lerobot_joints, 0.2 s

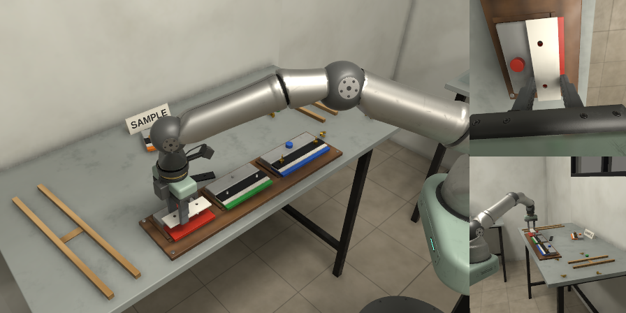R joints -3 64 25 47 -24 72 152, 729 154 69, 0 0 -100, -77 64 0, 37. Torso joints 535. Camera 481 813 768, 13 -78 -61, -99 -17 0
{"j1.pos": -3.0, "j2.pos": 64.2, "j3.pos": 24.9, "j4.pos": 47.5, "j5.pos": -23.5, "j6.pos": 71.9, "j7.pos": 152.0, "grip.pos": 34, "t1.pos": 535.5}

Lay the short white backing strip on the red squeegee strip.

{"j1.pos": -3.1, "j2.pos": 64.6, "j3.pos": 24.7, "j4.pos": 47.6, "j5.pos": -23.5, "j6.pos": 71.3, "j7.pos": 152.0, "grip.pos": 25, "t1.pos": 535.5}
